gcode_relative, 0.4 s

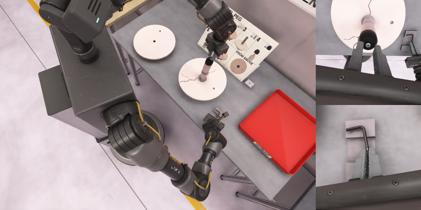R 530 -264 28, 50 25 -83, 45 -90 0, 5. L 581 3 303, 0 0 -100, 7 -100 0, 20. Base. Camera 124 -399 1086, 11 33 -94, 91 -41 -3

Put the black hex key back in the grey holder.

T1 G91 G1 X0.1 Y0.0 Z-3.7 A0.0 B0.0 C0.0 S0.0
